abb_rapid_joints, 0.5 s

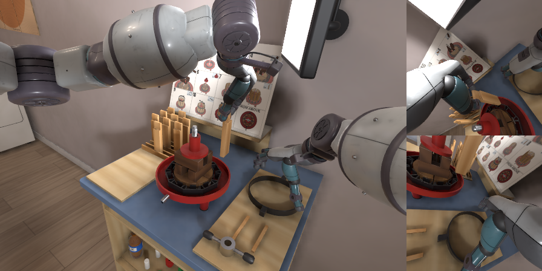R joints 87 32 -94 68 102 -39 -34, 829 -97 52, -1 0 -100, 51 86 0, 119, tips 22 -38 136, 30 153 137, 6 153 138. L joints 76 22 -61 97 22 -107 53, 769 56 260, -3 29 -96, -99 -15 -2, 14, tips 21 -34 153, 23 -81 154, 8 -56 79. Torso joints 534. Base. Camera 273 -244 489, 70 54 -47, 63 -78 5
T_ROB_R: MoveAbsJ [87.1,32.0,-94.4,67.6,102.3,-39.0,-33.9], vmax, fine, tool0;
T_ROB_R: g_MoveTo 119.0;
T_ROB_R: Set_thumb [21.6,-38.0,136.2];
T_ROB_R: Set_index [30.3,153.0,137.0];
T_ROB_R: Set_middle [5.6,153.3,138.1];
T_ROB_L: MoveAbsJ [76.5,21.7,-60.9,96.7,21.6,-106.6,53.3], vmax, fine, tool0;
T_ROB_L: g_MoveTo 13.7;
T_ROB_L: Set_thumb [21.5,-34.3,152.8];
T_ROB_L: Set_index [23.1,-80.8,154.5];
T_ROB_L: Set_middle [8.5,-55.9,79.0];
Set_torso [534.2];
Set_base [0.0,0.0,0.0];

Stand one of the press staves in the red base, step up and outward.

T_ROB_R: MoveAbsJ [86.4,31.4,-94.1,66.4,102.4,-38.7,-35.0], vmax, fine, tool0;
T_ROB_R: Set_thumb [21.6,-37.9,136.2];
T_ROB_R: Set_index [30.3,153.1,136.9];
T_ROB_R: Set_middle [5.7,153.4,137.8];
T_ROB_L: MoveAbsJ [75.9,20.2,-66.9,96.8,22.3,-114.9,68.8], vmax, fine, tool0;
T_ROB_L: g_MoveTo 0.2;
T_ROB_L: Set_thumb [22.8,-50.4,148.0];
T_ROB_L: Set_index [25.1,-64.9,149.7];
T_ROB_L: Set_middle [8.5,-55.1,79.6];
Set_torso [535.1];
Set_base [0.0,0.1,0.0];
